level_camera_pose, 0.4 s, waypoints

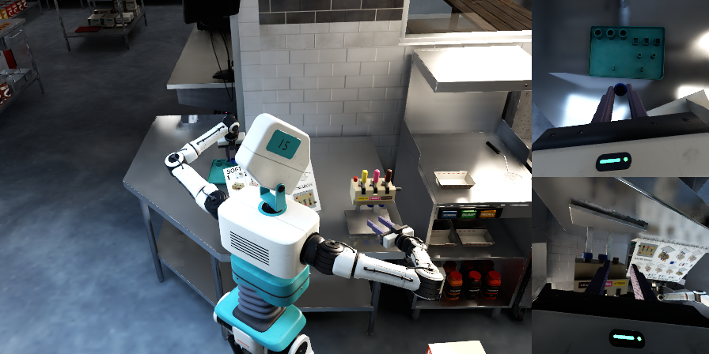R 417 1279 1514, -41 18 89, -91 0 -42, 47. L -204 1192 1918, -5 92 38, 99 0 13, 29. Base. Camera 1397, -2 56 83, 100 4 0
R604820629459518589409500458047 L449798729495592538599500513029 B500500500

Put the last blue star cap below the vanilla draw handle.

R586817616465518592406500465047 L470779714503593538600500491000
